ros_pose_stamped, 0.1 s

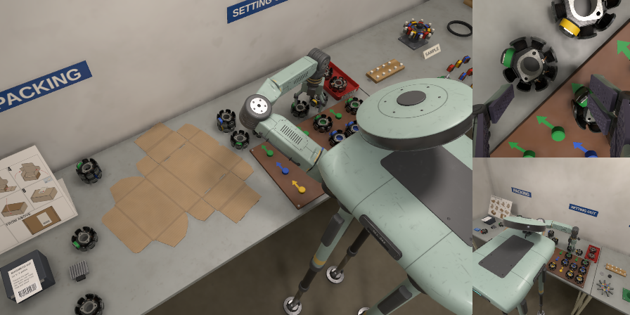R 626 -217 70, -1 0 -100, -75 -67 1, 93. Base. Camera -113 639 1225, 48 -32 -82, -55 -83 0
pose: {position: {x: 0.6265, y: -0.2173, z: 0.0704}, orientation: {x: 0.913, y: -0.409, z: -0.005, w: 0.001}}
gripper: {position: 0.0931}
base: {forward: 0.0000, left: 0.0000, turn_left: 0.000}

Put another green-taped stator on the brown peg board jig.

pose: {position: {x: 0.6596, y: -0.2151, z: 0.0584}, orientation: {x: 0.950, y: -0.311, z: -0.001, w: -0.001}}
